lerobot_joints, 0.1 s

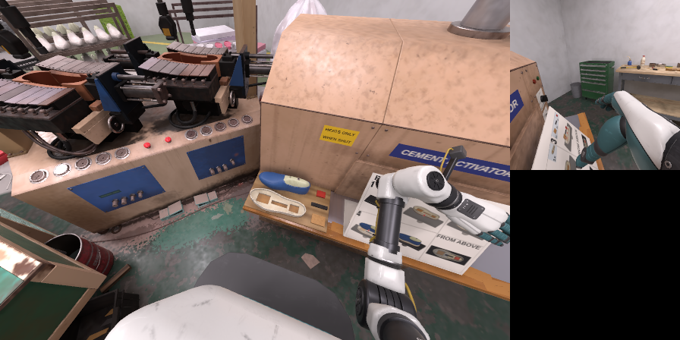R joints 23 11 95 -60 -102 111, 450 -469 1043, 40 -59 -70, -59 -75 29, 96, tips 15 -12 123, 21 106 124, 4 106 125, -13 107 122, -28 104 102. Torso joints 382. Base. Head 19 50. Camera 75 18 1478, 59 22 -78, 33 -94 -1
{"j1.pos": 22.6, "j2.pos": 10.9, "j3.pos": 94.8, "j4.pos": -59.9, "j5.pos": -102.4, "j6.pos": 111.4, "grip.pos": 100, "thumb_x.pos": 14.9, "thumb_y.pos": -12.0, "thumb_z.pos": 123.1, "index_x.pos": 21.1, "index_y.pos": 105.7, "index_z.pos": 124.2, "middle_x.pos": 3.9, "middle_y.pos": 106.3, "middle_z.pos": 125.3, "ring_x.pos": -12.6, "ring_y.pos": 106.7, "ring_z.pos": 121.6, "little_x.pos": -28.1, "little_y.pos": 104.4, "little_z.pos": 102.2, "t1.pos": 381.6, "forward.pos": 0.0, "left.pos": 0.0, "turn_left.pos": 0.0, "pan.pos": 19.3, "tilt.pos": 49.9}

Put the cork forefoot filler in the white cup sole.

{"j1.pos": 22.4, "j2.pos": 10.6, "j3.pos": 95.4, "j4.pos": -60.4, "j5.pos": -102.5, "j6.pos": 111.1, "grip.pos": 100, "thumb_x.pos": 14.9, "thumb_y.pos": -12.0, "thumb_z.pos": 123.1, "index_x.pos": 21.1, "index_y.pos": 105.6, "index_z.pos": 124.3, "middle_x.pos": 3.9, "middle_y.pos": 106.3, "middle_z.pos": 125.3, "ring_x.pos": -12.6, "ring_y.pos": 106.7, "ring_z.pos": 121.6, "little_x.pos": -28.1, "little_y.pos": 104.4, "little_z.pos": 102.2, "t1.pos": 381.6, "forward.pos": -14.8, "left.pos": 11.7, "turn_left.pos": 4.2, "pan.pos": 19.3, "tilt.pos": 49.9}
